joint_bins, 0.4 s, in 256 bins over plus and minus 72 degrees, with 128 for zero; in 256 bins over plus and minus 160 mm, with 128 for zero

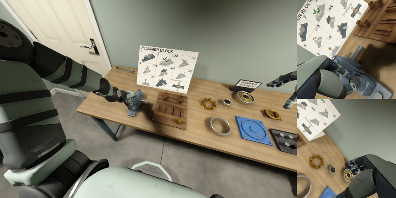R joints 169 58 47 103 80 -19 -52, 448 -356 343, 0 0 -100, 100 0 0, 81, tips 13 -10 103, 18 89 104, 3 90 105, -11 90 102. L joints 149 24 7 131 8 17 -26, 454 210 91, -1 -1 -100, -98 20 1, 4, tips 15 -27 104, 13 -51 105, 5 -38 53, -8 -36 47. Torso joints 721. Base. Head 14 52. Camera 125 18 598, 60 15 -79, 25 -97 0

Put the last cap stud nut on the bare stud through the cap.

128 128 128 128 128 128 128 255 128 128 128 128 128 128 128 128 128 128 128 128 122 135 114 106 92 76 57 0 127 136 132 127 120 132 128 128 128 128 128 128 128 128 128 128 128 128
